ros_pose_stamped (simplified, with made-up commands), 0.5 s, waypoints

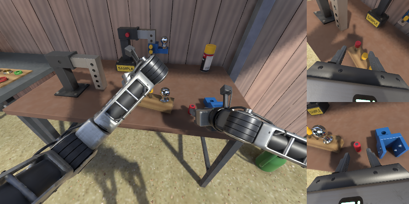R 455 -229 69, 82 1 -57, 1 -100 0, 51. L 582 30 148, 74 35 -58, 42 -91 0, 66. Base. Camera 124 -9 417, 76 -8 -65, -11 -99 0
right_pose: {position: {x: 0.4552, y: -0.2287, z: 0.0689}, orientation: {x: -0.885, y: -0.006, z: -0.465, w: 0.001}}
right_gripper: {position: 0.0509}
left_pose: {position: {x: 0.5819, y: 0.0300, z: 0.1475}, orientation: {x: -0.867, y: -0.190, z: -0.450, w: 0.101}}
left_gripper: {position: 0.0664}
base: {forward: 0.0000, left: 0.0000, turn_left: 0.000}

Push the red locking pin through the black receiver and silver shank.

right_pose: {position: {x: 0.5135, y: -0.2270, z: 0.0288}, orientation: {x: -0.885, y: -0.005, z: -0.465, w: 0.001}}
left_pose: {position: {x: 0.6348, y: 0.0542, z: 0.1068}, orientation: {x: -0.867, y: -0.190, z: -0.450, w: 0.101}}
left_gripper: {position: 0.0444}
base: {forward: -0.0002, left: 0.0000, turn_left: 0.000}
